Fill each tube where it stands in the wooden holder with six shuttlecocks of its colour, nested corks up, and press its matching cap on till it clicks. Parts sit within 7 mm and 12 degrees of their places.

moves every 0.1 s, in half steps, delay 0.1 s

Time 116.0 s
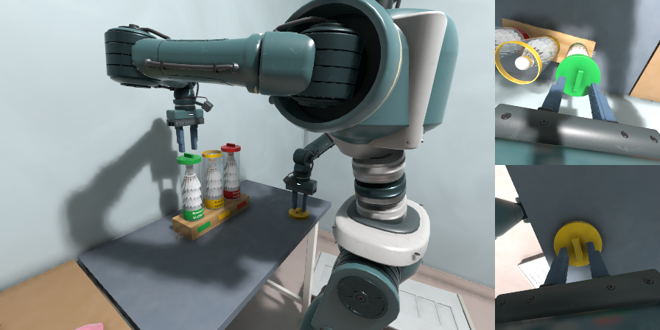C517 R552612457500600499421500562025e610526493 L451543431500600500439501421043e451485355

R500508500 L498498476
L497500470
L499500467
R499498502 L498500464
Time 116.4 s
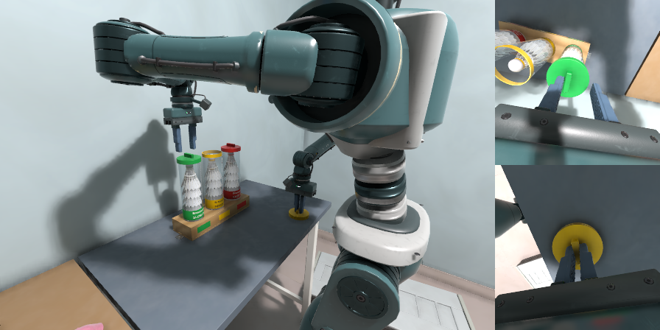C517 R552613457500600500421500562009e609527493 L451542425500600500439500421043e450485350

R495486504500500500497 L498500464
R491470506 L497502466
R484450511 L497504466
R476432513e492470516 L497504466
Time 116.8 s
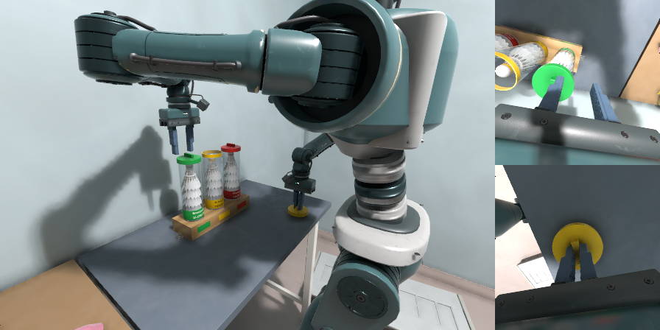C517 R550609458500600499421500562009e609526494 L450542417500600501439500421043e448485342

R467414515e484466518 L498504464
R461404514e478466517 L498504464
R459402510501496498500 L497506466
R454402507501492498500 L499506467
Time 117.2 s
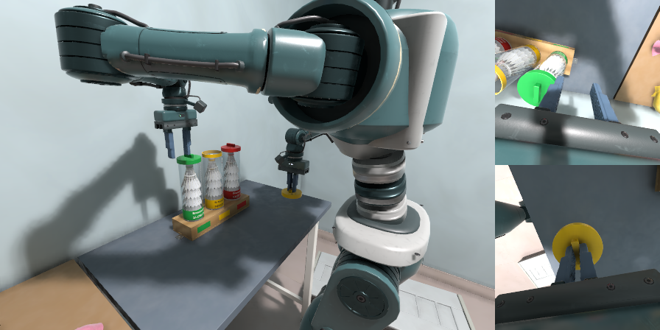C517 R543589461500600499421500562009e607519497 L450543409500600501439500421043e448485335

R450406505500480500500 L500508465
R450412505502468501500 L497508466
R452424502502464501500 L497510466
R453434500500462500500 L497510466
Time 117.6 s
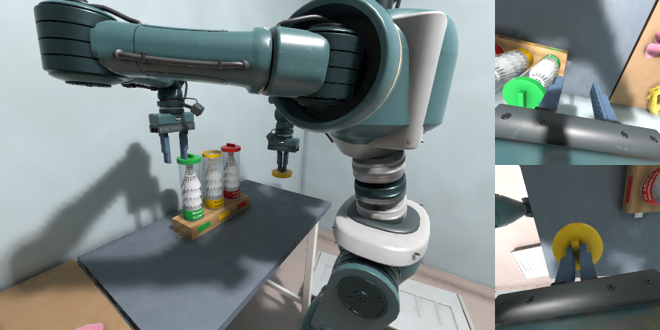C517 R532569461499600500412500547009e597513500 L450544402500600500439500421043e448486327

R456442499501462498500 L499510467497500501500
R457446497503462499500 L499510467
R457452497502462501500 L499510467
R457456497500462500500 L497510466
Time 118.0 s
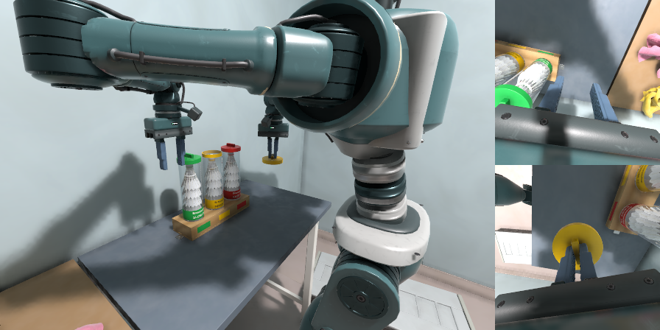C517 R522556461500600500402500519009e586508501 L449547394500600499439499421043e449487320

R457460497500462500500 L497512466
R455462496502464501500 L498512468e509496466
R456466495502464501500 L498512468
R455468496500462500500 L499512467
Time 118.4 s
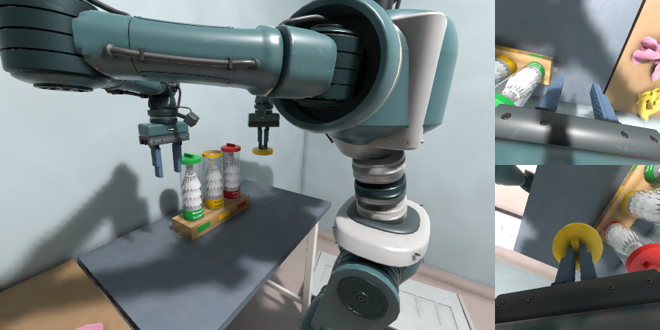C517 R512547460500600500400500491009e576504499 L449549387500600500439499421043e451488313

R451470496499462502500 L497514466500498500500
R449472495501462503500 L497514466
R449476495502462501500 L498514468
R447478496502462501500 L498514468
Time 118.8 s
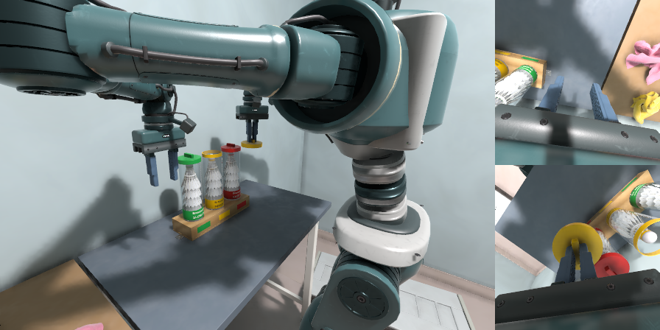C517 R502540459499600499407499462009e566501497 L448552380500600500440500420043e454489306

R439482496502462501500 L498514468
R435484496500462500500 L499514467
R427488493500462500500 L499514467
R420494494502464501500 L498514468
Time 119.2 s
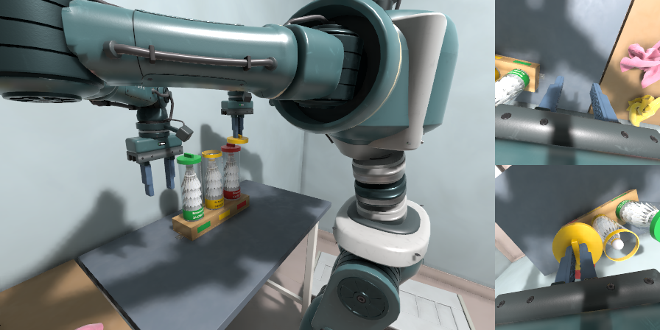C517 R488536458500600499422499437009e555497491 L448555373500600500440500420043e456491299

R412504496502466501500 L498514468
R406510497502472501500 L499514467
R417514499501484503500 L498512468
R436514498 L498510473
